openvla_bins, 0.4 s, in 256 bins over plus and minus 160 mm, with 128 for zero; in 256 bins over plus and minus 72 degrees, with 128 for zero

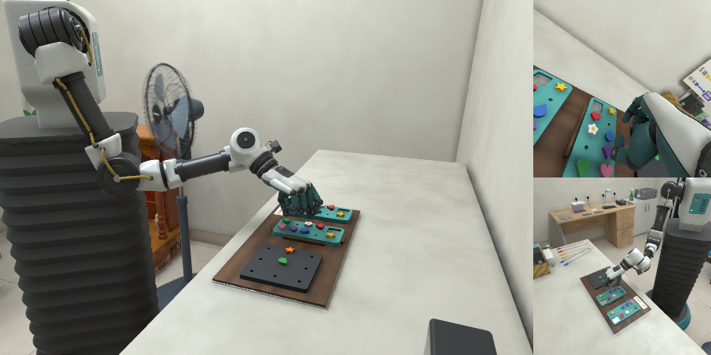R 87 97 900, 23 96 18, 81 -8 -57, 11, tips 17 28 107, 17 65 107, 7 44 74, -10 40 66, -21 39 59. Base. Camera 452, 0 -94 -33

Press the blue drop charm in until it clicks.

128 121 125 124 87 95 30 128 128 128 128 128 128 128 128 128 128 128 128 128 128 128 128 128 128
